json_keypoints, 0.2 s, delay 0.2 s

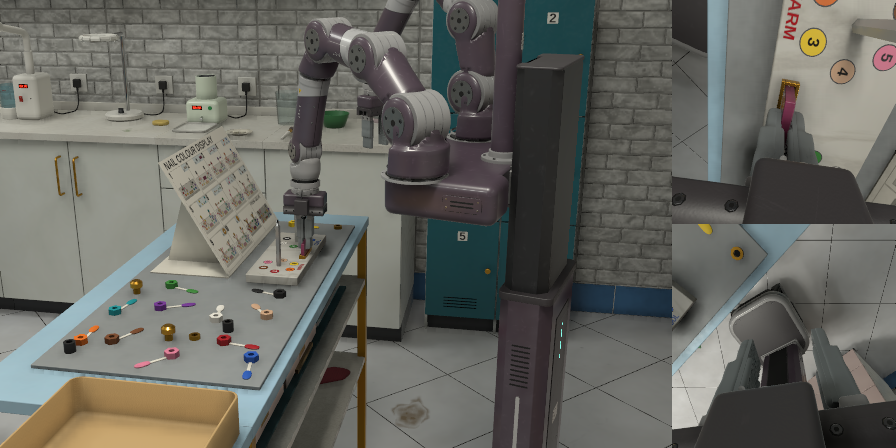R 357 -295 246, 1 0 -100, -33 -94 0, 48. L 399 15 60, 0 3 -100, 96 27 1, 7. Base. Camera -487 1616 698, 43 -85 -31, -89 -45 -1
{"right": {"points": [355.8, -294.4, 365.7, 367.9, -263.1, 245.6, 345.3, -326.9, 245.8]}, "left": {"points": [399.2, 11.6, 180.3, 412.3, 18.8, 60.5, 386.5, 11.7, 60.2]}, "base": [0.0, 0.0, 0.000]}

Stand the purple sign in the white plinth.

{"right": {"points": [355.9, -295.0, 365.6, 367.9, -263.8, 245.5, 345.3, -327.6, 245.7]}, "left": {"points": [398.2, 15.5, 176.9, 410.9, 19.1, 57.0, 387.7, 12.6, 56.8]}, "base": [0.0, -0.1, 0.000]}
